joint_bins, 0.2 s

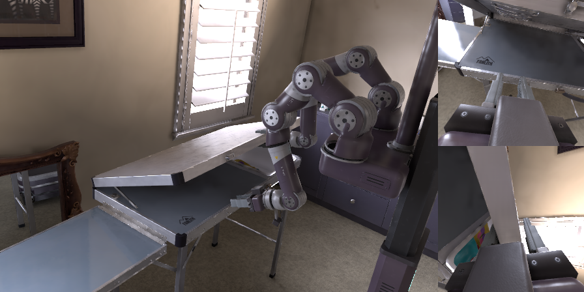R joints 1 47 58 84 -1 -83 -90, 526 -192 993, 96 0 -28, 28 0 96, 50. L joints -5 61 74 75 5 -95 2, 385 182 890, 91 1 -42, 1 -100 -1, 32. Torso joints 872. Base. Camera -201 1243 1580, 51 -78 -37, -81 -58 11

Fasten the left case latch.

128 142 131 117 128 119 128 130 118 134 128 123 137 126 133 87 128 128 128 128
